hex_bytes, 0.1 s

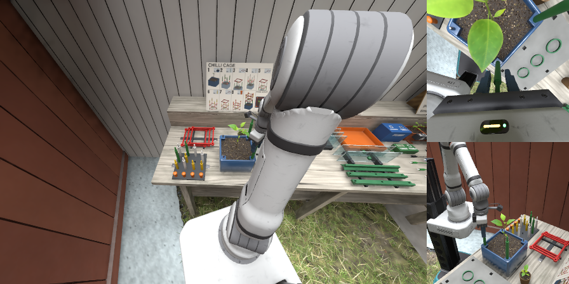R 205 527 440, 0 100 0, 73 0 68, 31. Base. Head -18 48. Camera 735, 0 74 67, 100 0 0

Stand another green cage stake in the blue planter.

8007FF7DB800800800B80800800800800800
